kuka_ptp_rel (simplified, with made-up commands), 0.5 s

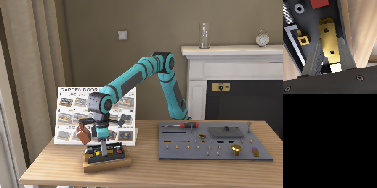R joints 28 25 76 0 79 45, 806 -388 75, -1 0 -100, 95 30 -1, 27. Camera 1788 -126 681, -94 -9 -33, -8 100 -3

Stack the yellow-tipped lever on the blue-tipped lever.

PTP_REL {A1 -0.04, A2 0.06, A3 0.77, A4 0.00, A5 -0.83, A6 0.04}
GRIP(0.0)
